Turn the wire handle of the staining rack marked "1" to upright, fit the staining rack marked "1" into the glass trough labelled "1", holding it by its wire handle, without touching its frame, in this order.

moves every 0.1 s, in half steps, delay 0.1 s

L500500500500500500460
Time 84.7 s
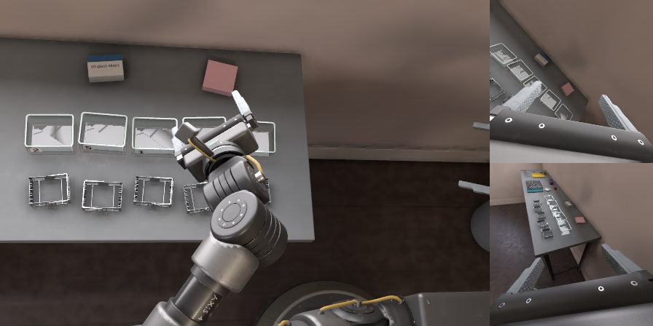C569 R657749344421551534523472593110e770689322 L525729348485558580580459544110e504705243

L493508495500502500460e496514493
L480520489498504501460e490532483
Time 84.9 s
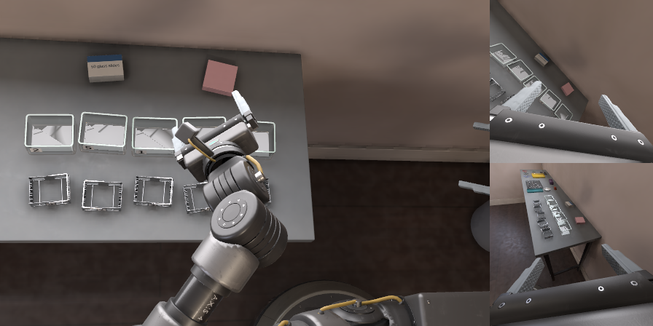C569 R657749344421551534523472593110e770689322 L525729348485558580580459544108e504705243

L464536482498508504460e486552471
L449550477496510505460e485566462
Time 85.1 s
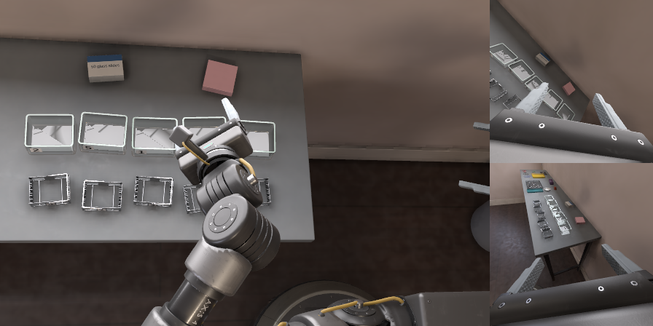C569 R657749344421551534523472593110e770689322 L521733346487558580582461542071e502711239

L443560473496512505460e490570451
L442566472494514506460
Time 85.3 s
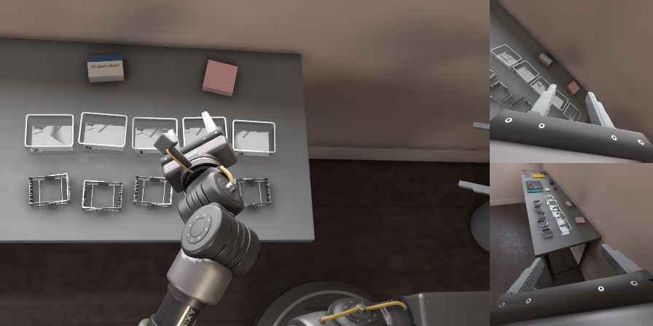C569 R657749344421551534523472593110e770689322 L516737344489559580584462539050e501715237

L438570469494514506471
L437574467494514506500
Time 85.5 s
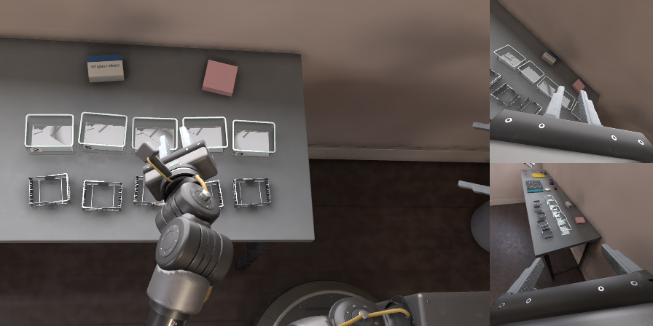C569 R657749344421551534523472593110e770689322 L510744341492560580587465535021e501721231

L434578467495514507500
L431580469495516507500
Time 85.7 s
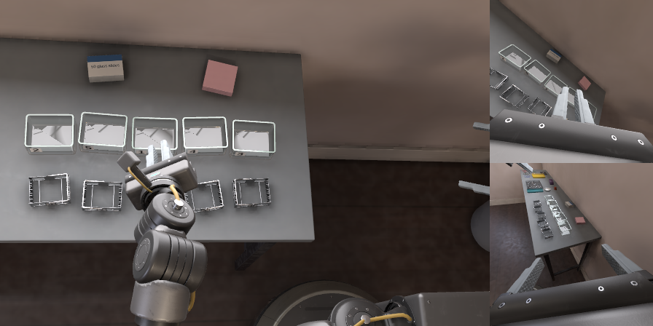C569 R657749344421551534523472593110e770689322 L504752338495561579589467532014e502723225

R500500500 L432582471494516506500
L432582471492516507500
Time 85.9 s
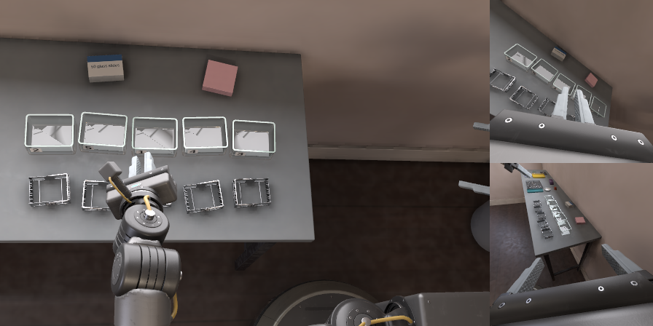C569 R657749344421551534523472593110e770689322 L497760335498562578592470527014e504725220

L435582473493516509500
L436582475495516507500
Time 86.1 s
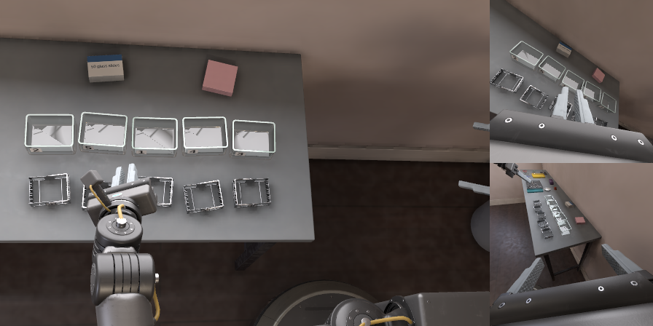C569 R657749344421551534523472593110e770689322 L488771331502565576594473520014e504727218

L436586477494514506500
L438588481494514506500
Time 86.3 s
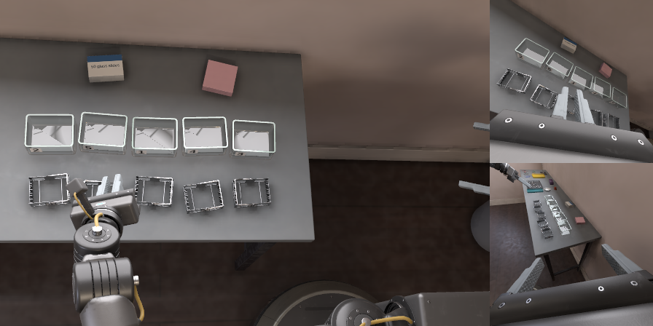C569 R657749344421551534523472593110e770689322 L481780329505566575596475516014e504728219

L440590484493516509500
L446592490493516509500e481524543
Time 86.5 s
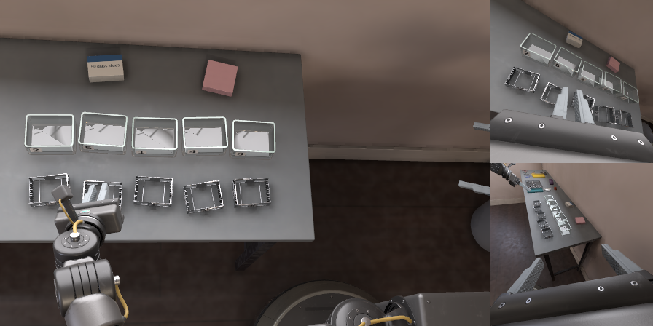C569 R657749344421551534523472593110e770689322 L477787328507567574597477512014e503728220

L453590495494514506500
L465582504496512505500
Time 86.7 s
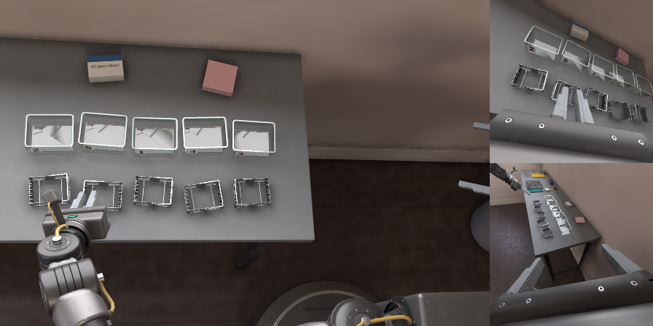C569 R657749344421551534523472593110e770689322 L471796327509569572598480506014e501730224

L476570510496510505500
L488552514498506504500
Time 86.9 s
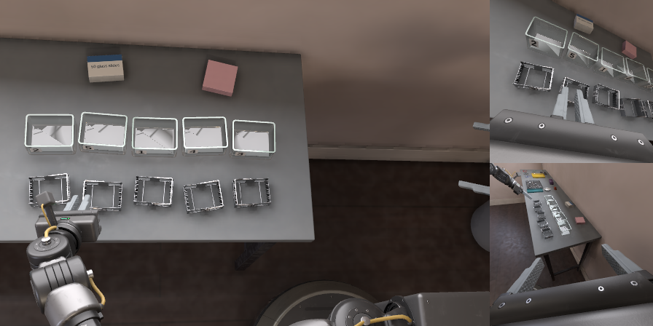C569 R657749344421551534523472593110e770689322 L467806328512571570598482501014e498734232

L494534513
hold
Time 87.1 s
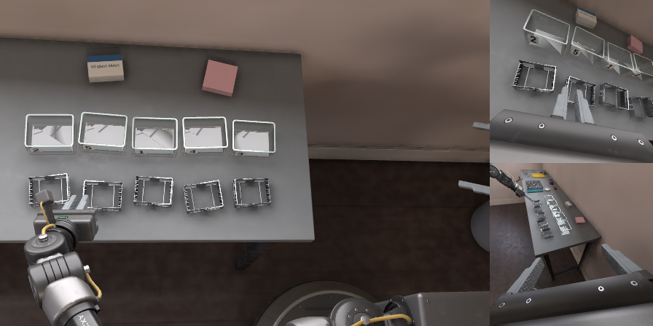C569 R657749344421551534523472593110e770689322 L466810329512571569598482500014e498735234

hold
hold
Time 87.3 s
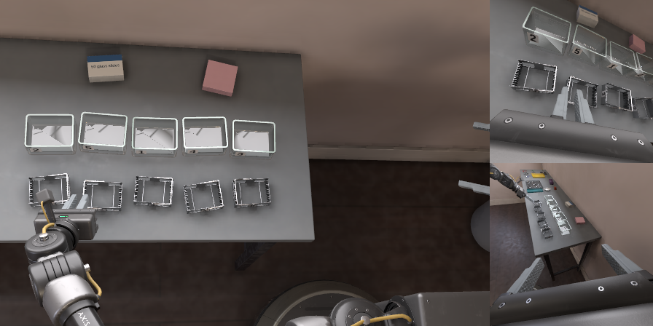C569 R657749344421551534523472593110e770689322 L466811329512571569598483501014e498736235

L500500500
hold
L500506512
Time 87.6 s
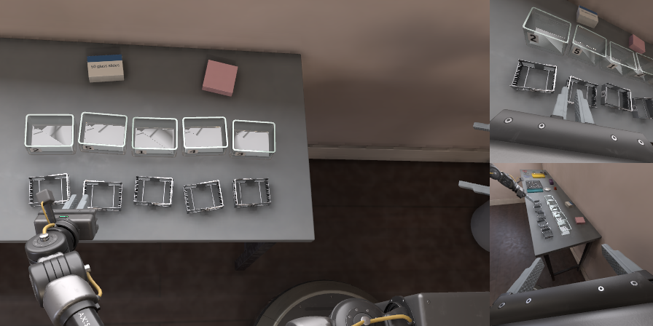C569 R657749344421551534523472593110e770689322 L466811329512571570598483501014e498735235

L499512526
L500520532500498500500
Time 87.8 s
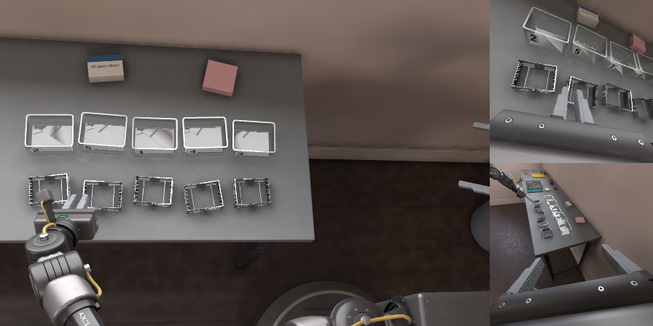C569 R657749344421551534523472593110e770689322 L466811331512571570598483501014e497736237

L499526531
L501526518
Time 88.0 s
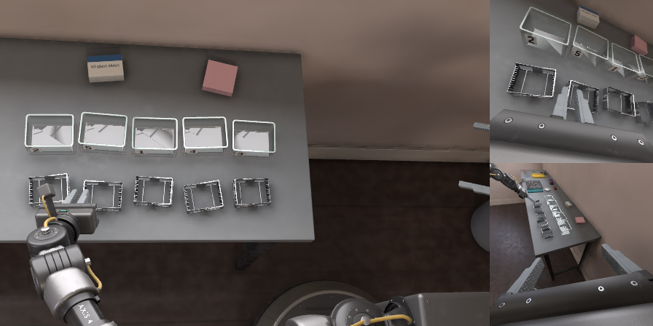C569 R657749344421551534523472593110e770689322 L466814334512571570598482501014e496738241

L504524507
L503516498
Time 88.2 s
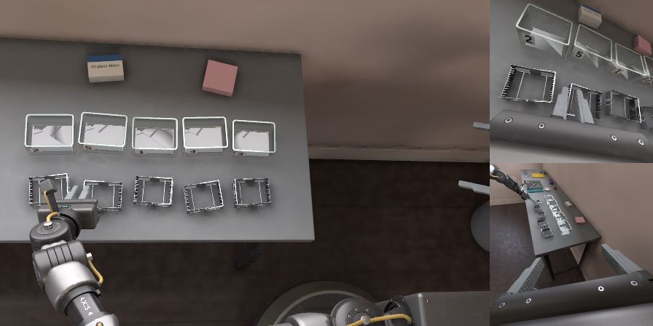C569 R657749344421551534523472593110e770689322 L466816336512571570598483501014e496738242

L502510499
hold
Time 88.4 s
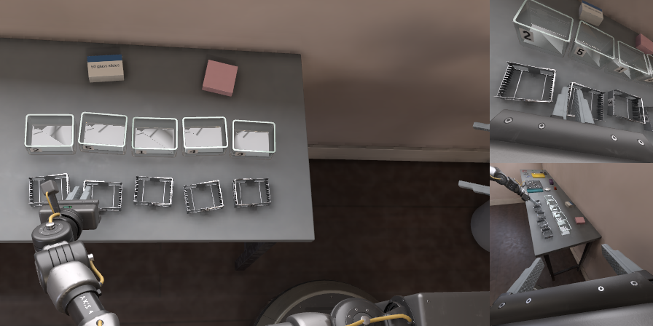C569 R657749344421551534523472593110e770689322 L467818336511571570598483502014e496739242

hold
L500500500500500500493
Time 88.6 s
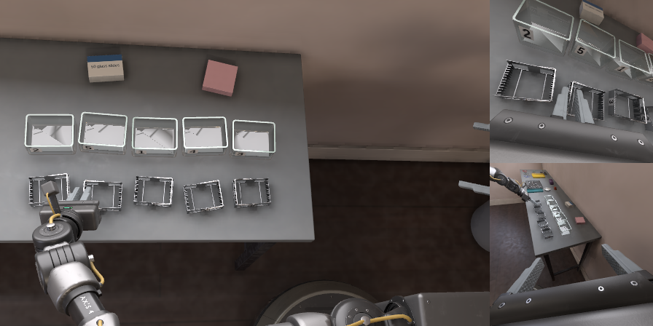C569 R657749344421551534523472593110e770689322 L467819336511571570598483502014e496739242

hold
hold
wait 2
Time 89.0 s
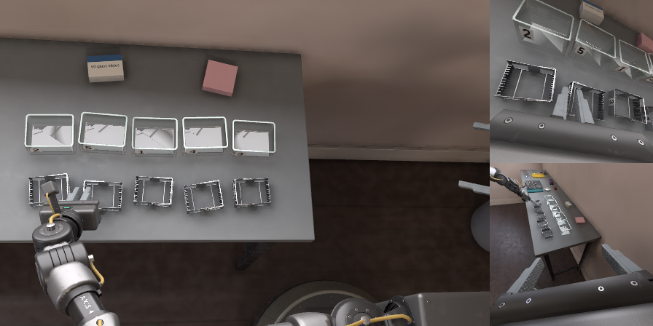C569 R657749344421551534523472593110e770689322 L466819336511571570598483502014e496739242

hold
hold
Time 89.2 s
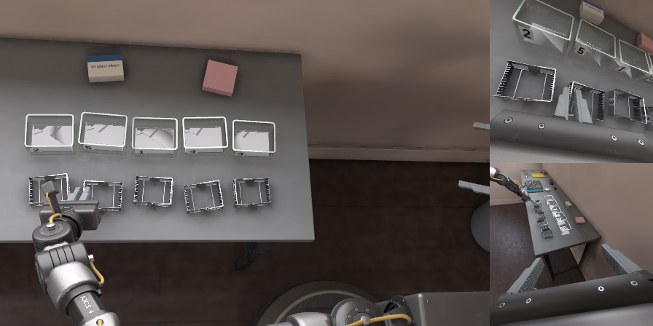C569 R657749344421551534523472593110e770689322 L466819336511571570598483502004e496739242

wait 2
L502498499
L504496500
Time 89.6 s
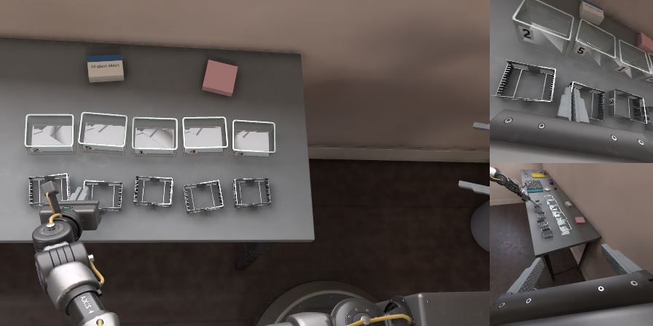C569 R657749344421551534523472593110e770689322 L467819336511571570598483502003e496739242

L504492500
L504486500501500502500
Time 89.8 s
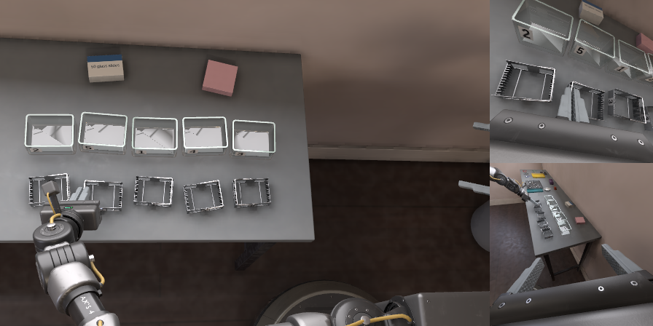C569 R657749344421551534523472593110e770689322 L467818336511571570598483502003e496739242

L507482500499500503500
L509482499499500505500
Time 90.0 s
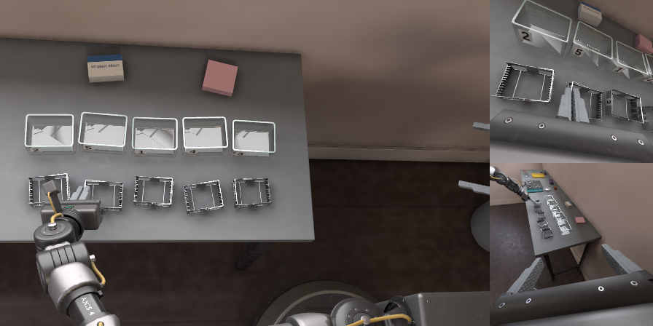C569 R657749344421551534523472593110e770689322 L467817336511571570599483502003e496738241

L513480499500500507500
L516480500501500509500
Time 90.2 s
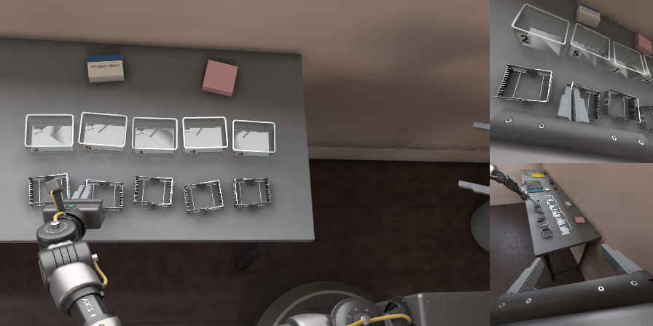C569 R657749344421551534523472593110e770689322 L468815336509571569599486502003e496737240

L522480501501500509500
L523484500501500509500
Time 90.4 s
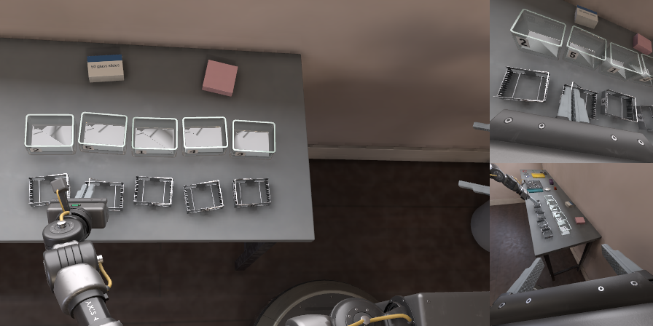C569 R657749344421551534523472593110e770689322 L470813336507571570599489502003e497736238

L526488501499500510500e504498479
L523492500499500510500
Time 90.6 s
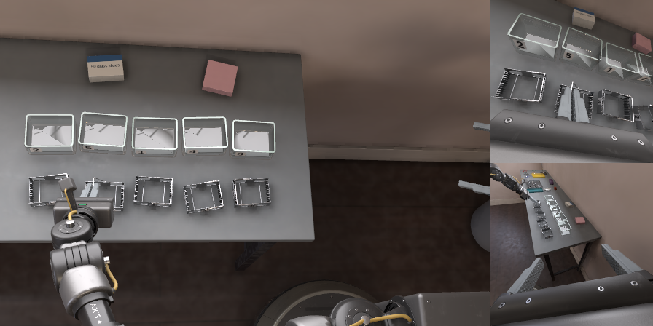C569 R657749344421551534523472593110e770689322 L473811336504572569600493502003e498735235

L522498501500500512500
L519504501499500510500
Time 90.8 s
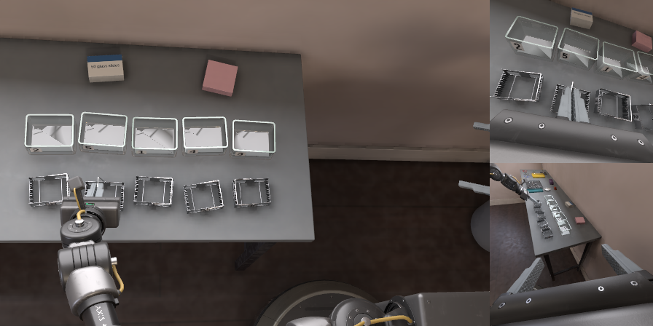C569 R657749344421551534523472593110e770689322 L476811336501572569600497502003e498735234

L512504500500500507500
hold
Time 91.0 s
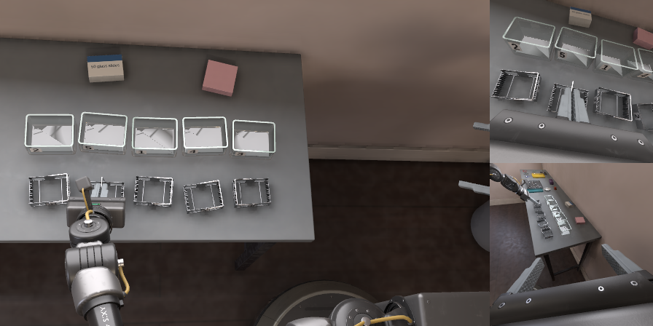C569 R657749344421551534523472593110e770689322 L477811336498572569600500502003e498735233

L502500499
L502500499502500499495
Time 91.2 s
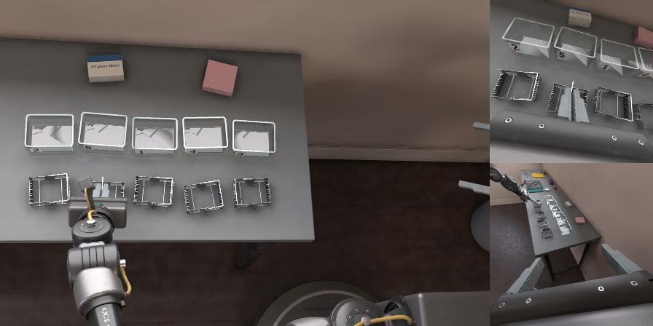C569 R657749344421551534523472593110e770689322 L477811336498572569600501502003e498735233

hold
hold
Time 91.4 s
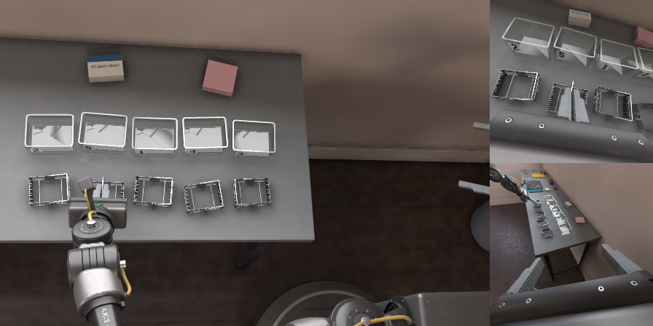C569 R657749344421551534523472593110e770689322 L477811336498572570600500502003e498735233

hold
hold
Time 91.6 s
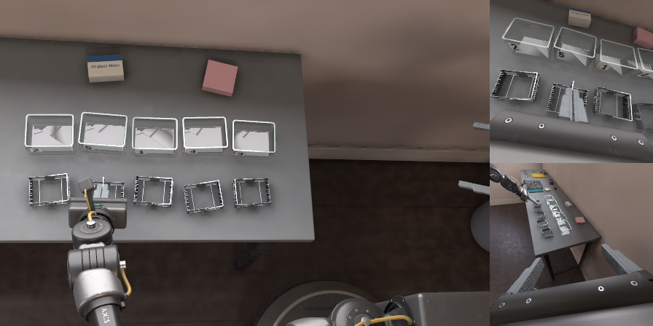C569 R657749344421551534523472593110e770689322 L477811336498572570600500502001e498735233

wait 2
L500492500
L500484500
L500472500
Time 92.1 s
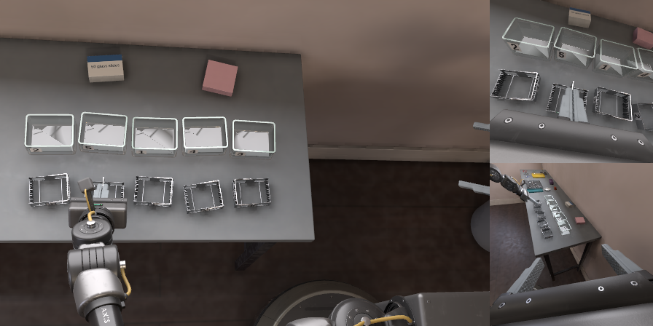C569 R657749344421551534523472593110e770689322 L477810336498572570600500502001e498735233

L500460500
L501450502
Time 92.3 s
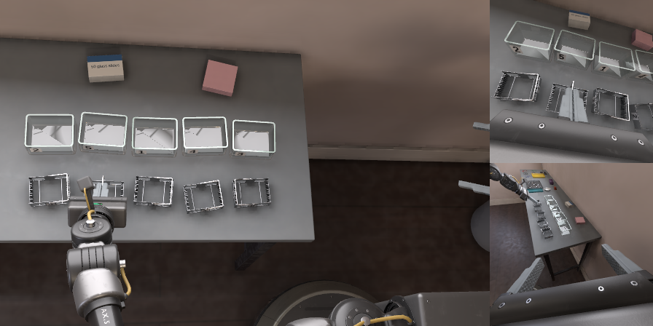C569 R657749344421551534523472593110e770689322 L477808336498572570600500502001e498734232

L505442504
L515438514
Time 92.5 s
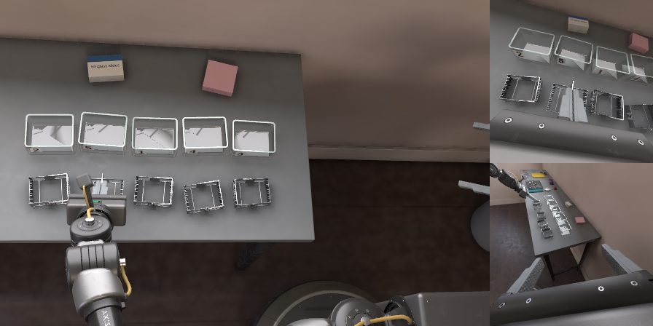C569 R657749344421551534523472593110e770689322 L477803336498572570600500502001e499733231

L530440527
L548456546
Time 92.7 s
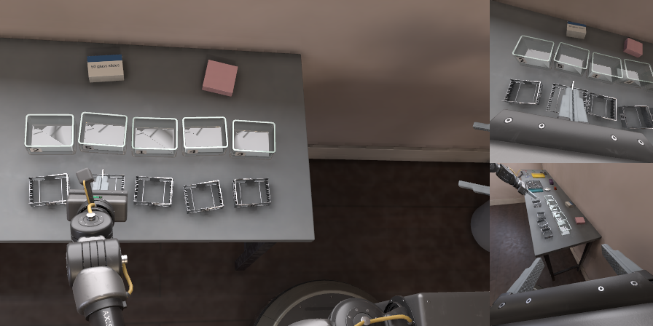C569 R657749344421551534523472593110e770689322 L478797337498572570600500502001e499732230

L563476560e488518542
L572492567
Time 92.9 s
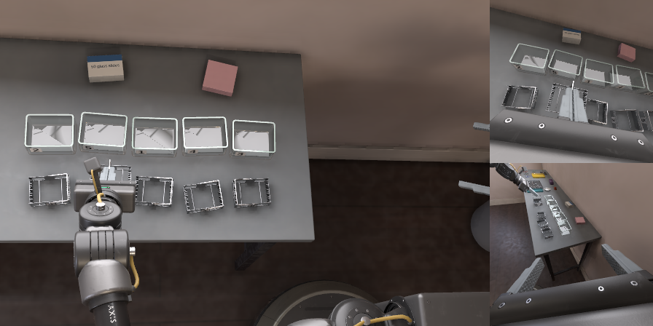C569 R657749344421551534523472593110e770689322 L483792341498572570600500502001e499732233

L572498567500498500500
L565504559
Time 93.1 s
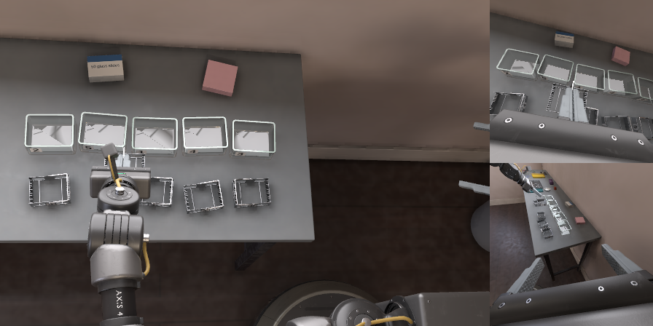C569 R657749344421551534523472593110e770689322 L490791348498572570600500502001e497734238

L555504551
L544504539
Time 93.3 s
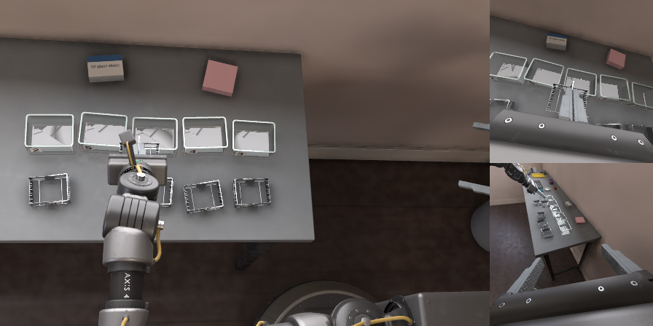C569 R657749344421551534523472593110e770689322 L497791354498572569600500503001e496736244

L531504528
L515502514
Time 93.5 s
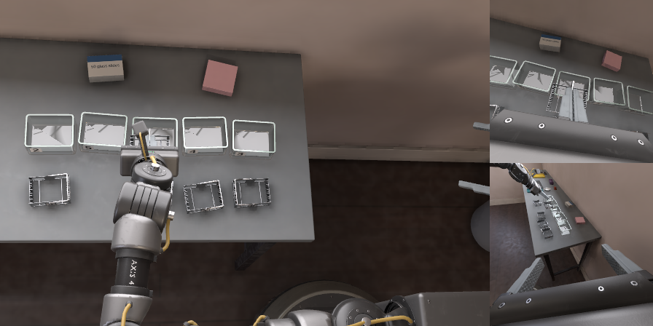C569 R657749344421551534523472593110e770689322 L502792359498572569600500503001e495738249

hold
hold
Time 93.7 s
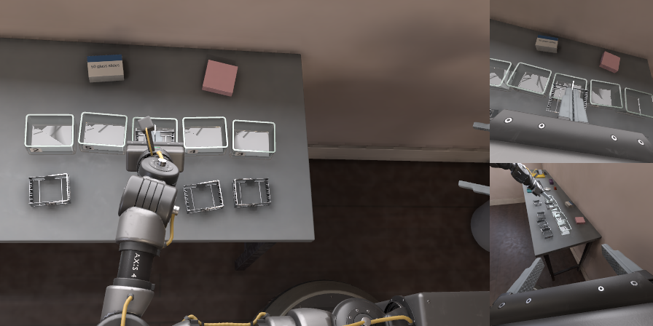C569 R657749344421551534523472593110e770689322 L504792361498572569600500503001e495738252

L501500513
L500500528
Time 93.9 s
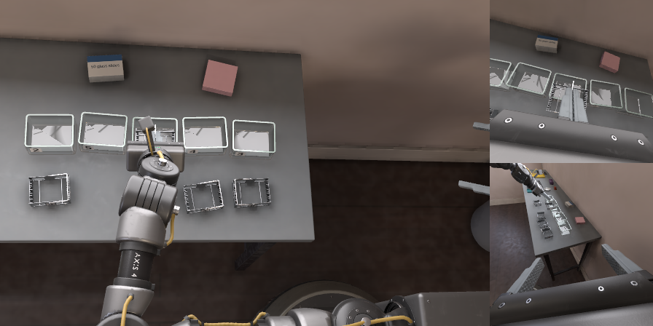C569 R657749344421551534523472593110e770689322 L504792361498572569600500503001e495739252

L499504545
L497506550
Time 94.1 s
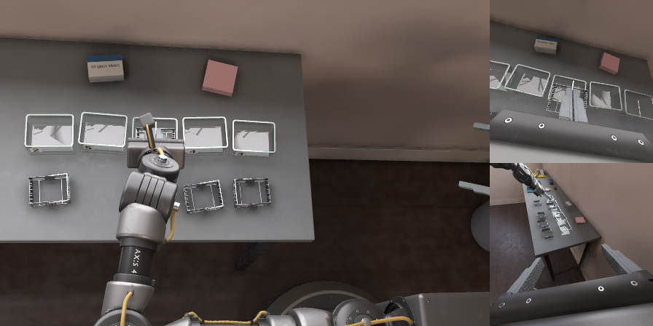C569 R657749344421551535523472593110e770689322 L504792363498572569600500503001e495739254

L498510540
L500514523
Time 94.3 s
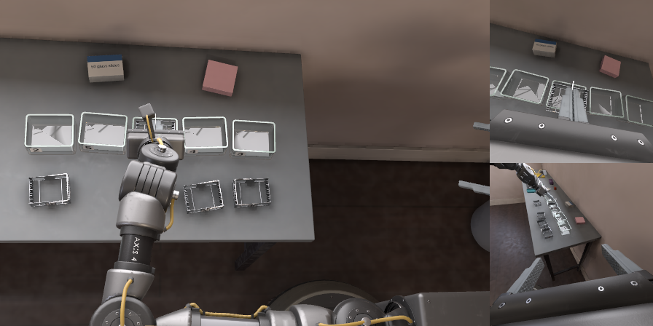C569 R657749344421551534523472593110e770689322 L504793369498572569600500503001e495741259

L501518509
L501520502
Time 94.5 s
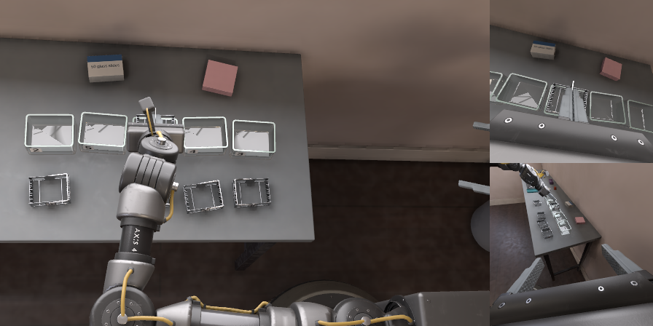C569 R657749344421551534523472593110e770689322 L503794372498572569600500503001e495742262

L500526500
L500530500
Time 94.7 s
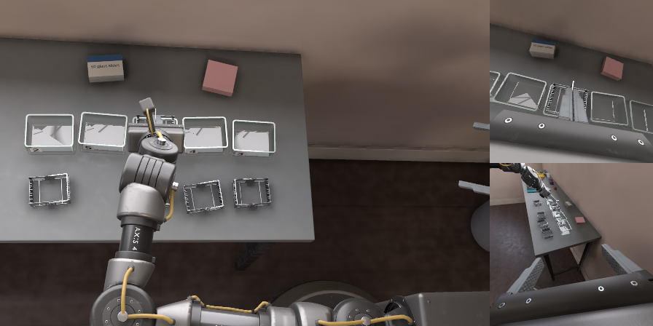C569 R657749344421551534523472593110e770689322 L503797372498572569600500503001e495742263

L499536498
L499536498
